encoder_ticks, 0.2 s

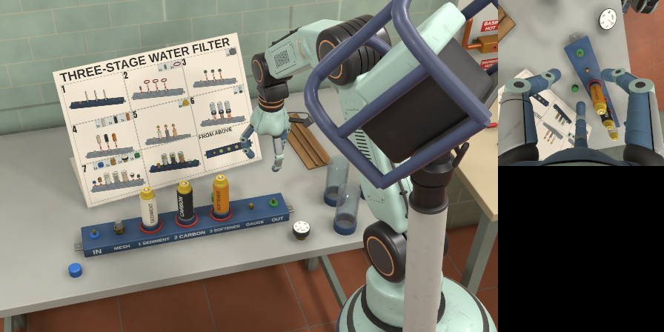R joints 43 18 108 7 49 -115, 332 -307 194, 0 1 -100, 38 92 1, 69, tips 0 -43 147, 37 21 146, -37 21 146. Torso joints 290. Base. Camera -3 930 1266, 22 -72 -65, -95 -30 1
2536,2257,3275,2127,2607,742,69,0,-43,147,37,21,146,-37,21,146,290,0,0,2048

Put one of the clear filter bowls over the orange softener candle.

2608,2256,3304,2126,2585,583,69,0,-42,146,37,22,146,-37,21,146,290,0,0,2048
